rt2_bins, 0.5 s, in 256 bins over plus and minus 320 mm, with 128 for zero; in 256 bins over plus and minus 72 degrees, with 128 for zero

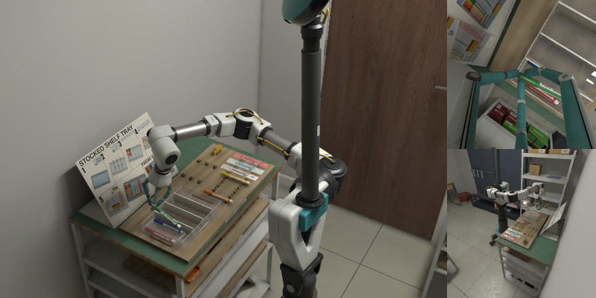R 578 141 124, 29 3 -96, -95 -12 -29, 11, tips 0 -11 199, 11 6 200, -11 6 200. Base. Camera -609 1147 1491, 52 -62 -59, -77 -64 0

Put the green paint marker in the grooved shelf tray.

0 128 128 114 128 130 129 255 128 128 128 128 128 128 128 128 128 128 128 128
